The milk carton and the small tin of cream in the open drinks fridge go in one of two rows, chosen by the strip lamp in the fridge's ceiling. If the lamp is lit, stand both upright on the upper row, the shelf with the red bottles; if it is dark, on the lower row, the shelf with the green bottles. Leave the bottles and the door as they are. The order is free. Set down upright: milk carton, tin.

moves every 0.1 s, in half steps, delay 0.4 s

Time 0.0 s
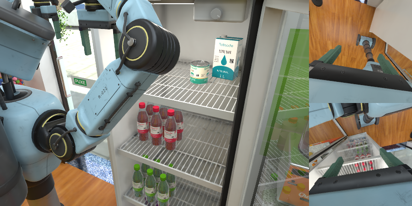C527 R459542415499600500413499548110e496525362 L380542504499600500587501451110e322518471

hold
R491526505504500507500e522518503
R478566511510498518500e553550508
R475590515513498527500e571576512
R476594516515500533500e566582501
R480584521514502535500
R485572524510504537500
R494558525508506537500
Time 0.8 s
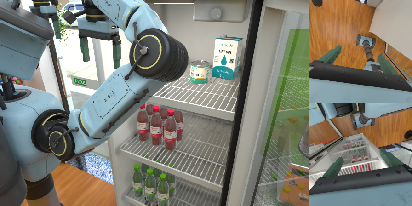C527 R456551416491599505413490547110e502530362 L380542504499600500587501451110e322518471

R503550527508510537500
R508542525508512535500
R509536520507512534500
R510528518507514534500
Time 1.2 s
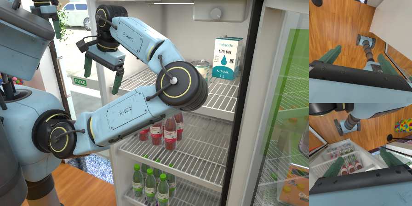C527 R452570422463592515422460548110e515550360 L380542504499600500587501451110e322518471

R514524516507516534500
R518520515507518534500
R521518512504518532500
R523514511504520530500
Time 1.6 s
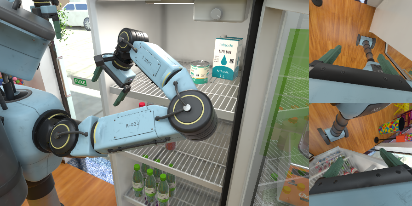C527 R454577426444580523437442551110e519561355 L380542504499600500587501451110e322518471

R525512511504522530500
R526510508502522531500
R529508505502522531500
R531506504503522528500
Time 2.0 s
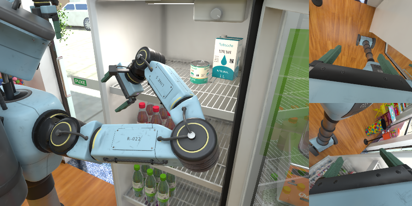C527 R459581430429561536464425556110e519576344 L380542504499600500587501451110e322518471

R533504504503524528500
R534502501501526527500e475542464
R535502499499526528500
R537500498499524528500
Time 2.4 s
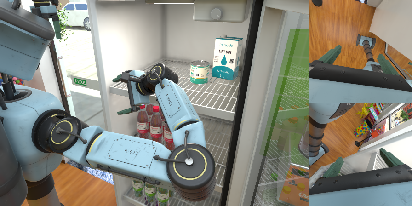C527 R464583431424545547488419558110e517583337 L380542504499600500587501451110e322518471

R540500499498526526500
R541498497498528526500
R542496494497528524500
R544494494496528525500
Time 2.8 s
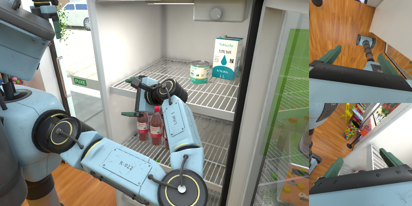C527 R472584431427529562516420557110e512592328 L380542504499600500587501451110e322518471

R546494493496528525500
R547494491493528523500e471522476
R549492490493528523500
R549490490493528523500
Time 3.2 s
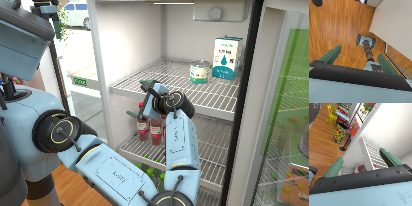C527 R481583430436517575542426553110e505599320 L380542504499600500587501451110e322518471

R551490489490528522500
R553488489490528522500
R555486488490530520500
R555486488488530521500
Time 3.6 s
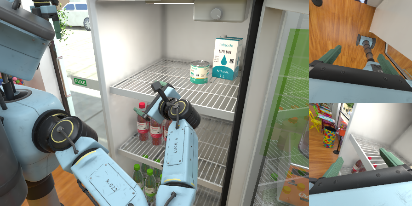C527 R491581428451511586565439545110e499603315 L380542504499600500587501451110e322518471

R556484490488528521500
R558484489488528521500
R558484491488530521500
R558484491486530521500e501472497
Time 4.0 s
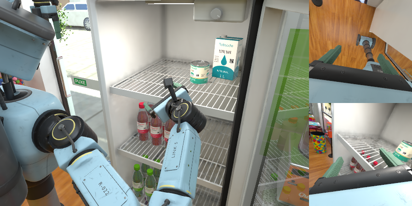C527 R503579426469511594582454533110e494602310 L380542504499600500587501451110e322518471

R559482493486528521500e507468502
R559484495486528521500
R560484497487528519500
R544486498492522513500
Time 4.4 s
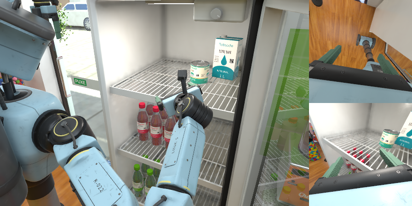C527 R517575423490518598595473515110e493594308 L380542504499600500587501451110e322518471

R518494498496510508500
hold
R500500500
hold
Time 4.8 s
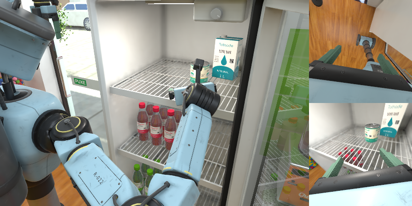C527 R529571422505526596599487499110e494587308 L380542504499600500587501451110e322518471

R505502509494504502500
R509504522483510506500
R513506532478514509500
R514508535478518509500
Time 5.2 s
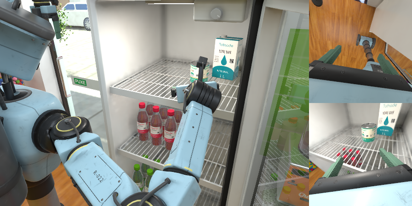C527 R529571422505527596599488498110e494586308 L380542504499600500587501451110e322518471

R515510537478518509500
R515512539480518511500
R516514547482520510500
R515516558482524508500
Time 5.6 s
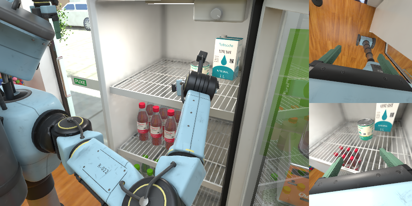C527 R531572427511539592599493491110e499581312 L380542504499600500587501451110e322518471

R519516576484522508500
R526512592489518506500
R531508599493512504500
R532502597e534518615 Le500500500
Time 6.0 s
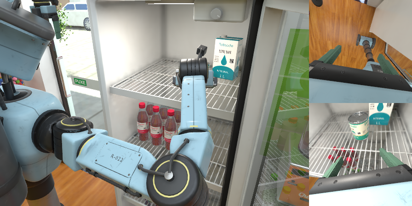C527 R534575437520553583598498478110e508578323 L380542504499600500587501451110e322518471

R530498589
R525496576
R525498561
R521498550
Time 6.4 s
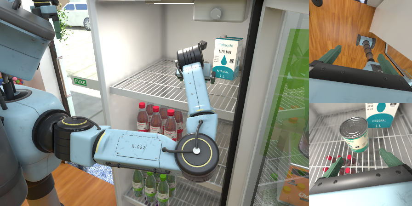C527 R540578457526560575595500468110e521585349 L380542504499600500587501451110e322518471

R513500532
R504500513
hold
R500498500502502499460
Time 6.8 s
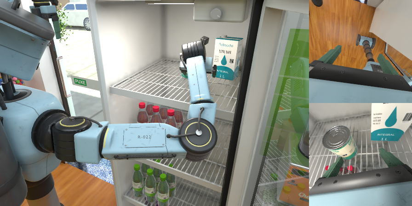C527 R545577472526560575595500468110e525586368 L380542504499600500587501451110e322518470

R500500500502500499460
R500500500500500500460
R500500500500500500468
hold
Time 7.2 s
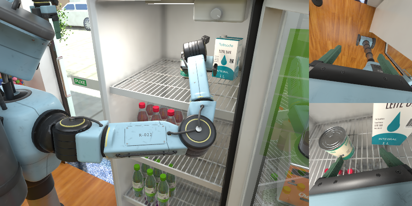C527 R546577475526560576595500468110e525586372 L380542504499600500587501451110e322518471

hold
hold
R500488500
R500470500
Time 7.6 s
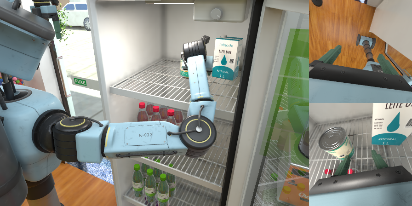C527 R546577475526560576595500467061e525586372 L380542504499600500587501451110e322518471

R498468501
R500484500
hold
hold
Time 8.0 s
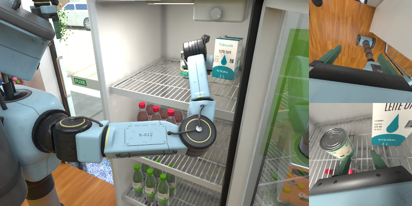C527 R546575475526560576595500467061e525586372 L380542504499600500587501451110e322518471

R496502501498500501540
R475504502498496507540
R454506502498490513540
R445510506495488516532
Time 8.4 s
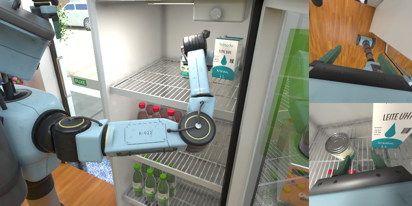C527 R546572475526560576595500467061e525584374 L380542504499600500587501451110e322518471

R444508510493490517500
R449504519490496516500
R458498525485502511500
R478488524481510500500
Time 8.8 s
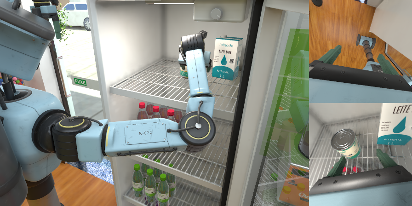C527 R540573475519562576596505472099e525585374 L380542504499600500587501451110e322518471

R499480522482516489500
R515482527485514486500
R522492535492510488500
R523510539497504492500
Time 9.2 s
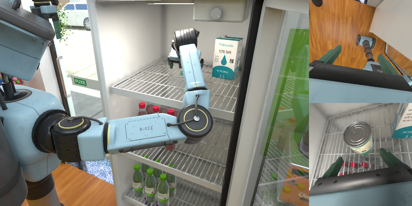C527 R530573480513572569595510471110e523581385 L380542504499600500587501451110e322518471

R520524540
R516528535499500498500
R511526526
R504516513
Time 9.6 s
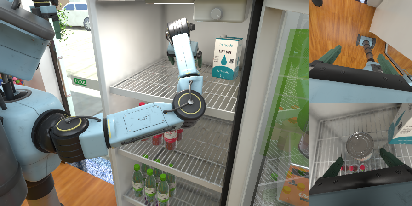C527 R533571486524575562593501463110e521577393 L380542504499600500587501451110e322518471

R501506504
hold
R502500499500500500460
R500500500500500500460
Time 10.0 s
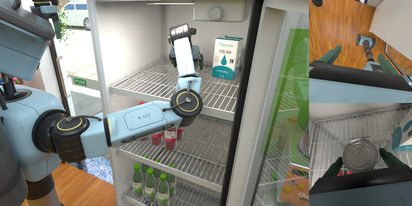C527 R536576493525575561593500463110e520578398 L380542504499600500587501451110e322518471

R500500500500500500460
R500500500500500500472
hold
hold
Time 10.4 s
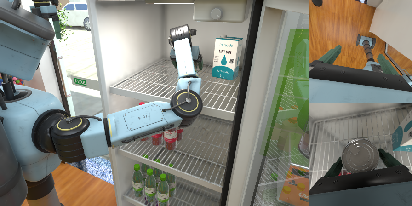C527 R536577493525575562593500463096e520579398 L380542504499600500587501451110e322518471

R500496500
R500480500500500500500
R500464500
R497468499
R496482499
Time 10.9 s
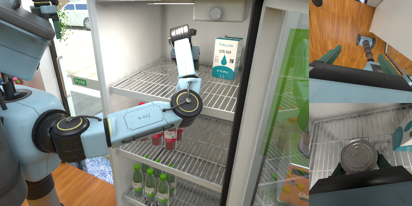C527 R536577493525575562593500463073e520579398 L380542504499600500587501451110e322518471

R497492499
hold
R498498494
R486498471
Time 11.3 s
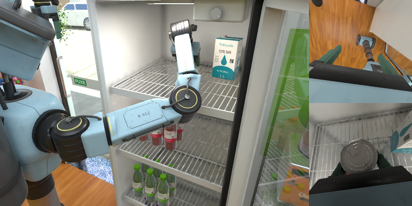C527 R536572493525575561593500463073e519576399 L380542504499600500587501451110e322518471

R473496444
R463494422
R457498409
R455500403501500502500
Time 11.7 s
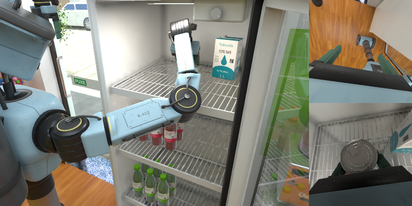C527 R536572492525575561593500463073e520576397 L380542504499600500587501451110e322518471

R456500399
R461498395500502500500
R467498393
R476496390498502501500
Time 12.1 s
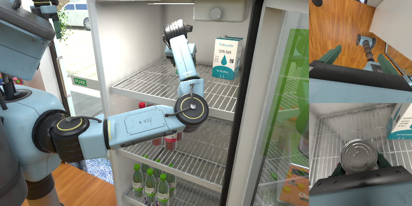C527 R528572475525574562593500463073e524579382 L380542504499600500587501451110e322518471

R484494389499504503500
R491492389501506502500
R494492388500506500500
R498492387498506501500
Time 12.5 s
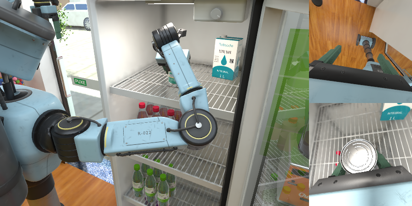C527 R521571455526574562593500462073e524580368 L380542504499600500587501451110e322518471

R501498388498508501500
R506510397500510500500e439506385
R509526406500510500500
R517548425500510500500
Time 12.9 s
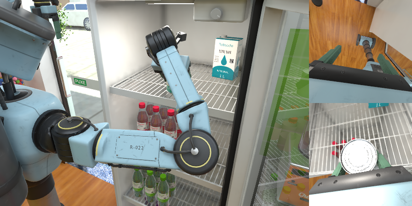C527 R518570432528574561591500459073e520580346 L380542504499600500587501451110e322518471

R524568446498512501500
R530586465500512500500
R535596478500510500500
R535600484500508500500e452516463
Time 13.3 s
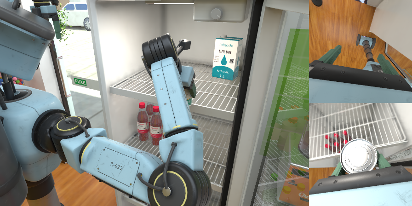C527 R519573410532574559588500453073e507581321 L380542504499600500587501451110e322518471

R533600491500506500500e467514475
R534602499500504500500e479508488 Le502500499
R536602507e494502496 Le500496500
R538600513e508500506 Le500496500
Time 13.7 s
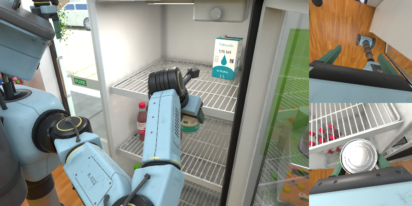C527 R526591401536574556584500446073e491584305 L380542504499600500587501451110e322518471

R537598515e519502513 Le498500501
R537598522500498500500e532502521 Le500500500
R537594530e544504532 Le500500500
R540582546499496498500e558506546
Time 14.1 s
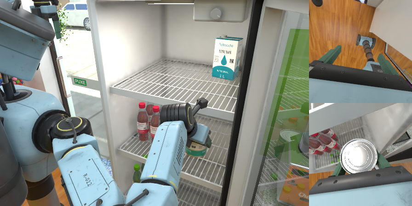C527 R534614401538575555582500443073e486586302 L380542504499600500587501451110e322518470

R545566561499496498500
R545550573500496500500
R544536580
R536528577
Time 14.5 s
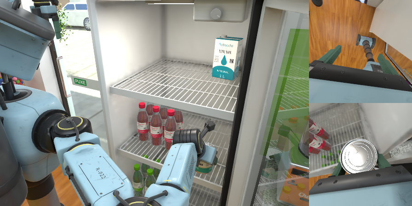C527 R542635405537575555582501443073e492587306 L380542504499600500587501451110e322518470

R528526565499498498500
R518528542
R510530524
R501526510
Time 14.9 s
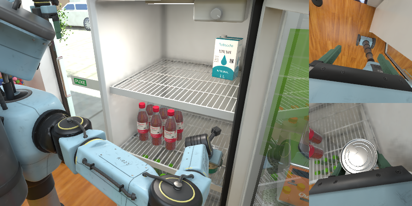C527 R551648420536575556584501446073e507588321 L380542504499600500587501451110e322518470

R498518501
hold
hold
hold
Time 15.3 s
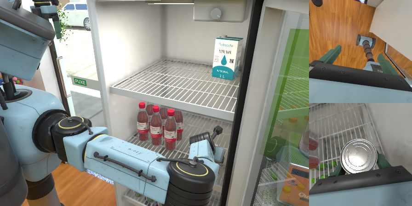C527 R556656429535575556584500446073e514588332 L380542504499600500587501451110e322518470

hold
R500502500500500500529
hold
hold
hold
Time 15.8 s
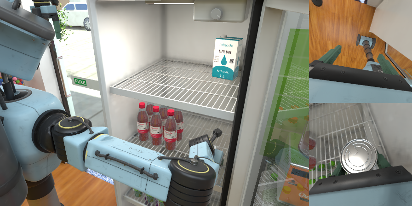C527 R556657430535575556584500446073e514588332 L380542504499600500587501451110e322518470

hold
hold
hold
hold
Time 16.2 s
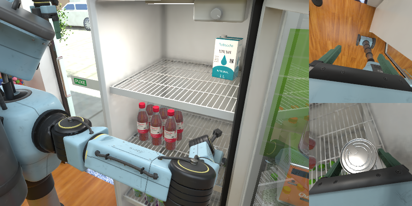C527 R556657430535575556584500446102e515588332 L380542504499600500587501451110e322518470

R486486477
R472470454
R463456439e451498430
R456450432e441502425
R453440435502500499500
R454432444504500499500
R458420455506500498500
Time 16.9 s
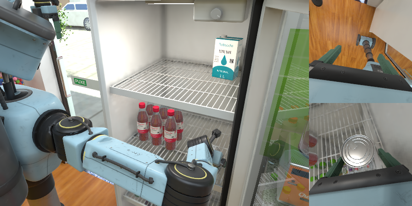C527 R553654425536575556584500446102e511588327 L380542504499600500587501451110e322518470

R463408464508500497500
R472402473508502497500e449500462
R479398480509502497500e460506473
R482396485511502494500e468504481
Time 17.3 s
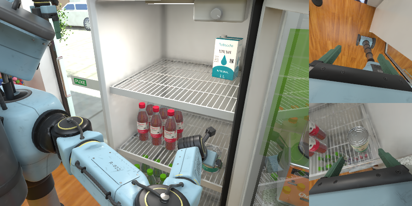C527 R542639410536573558584500446102e494587308 L380542504499600500587501451110e322518470

R484396484511502494500e474504485
R487394485511502494500e485504492
R492392490510504492508e497500497
R497396499509504491500e515502508
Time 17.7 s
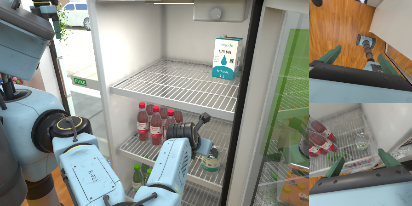C527 R536618404539568562584501445102e484587301 L380542504499600500587501451110e322518470

R503398509511502490500
R515410527512502492500
R525424544510502492500
R535440566510500492500
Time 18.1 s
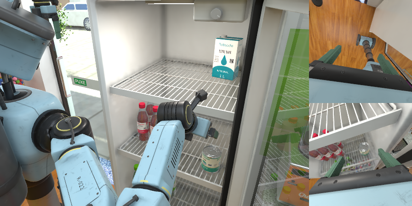C527 R533598401544562565583501444104e482587300 L380542504499600500587501451110e322518470

R544454582510500492500
R547466592509500491500
R548474594509502491500
R546480594510502492500
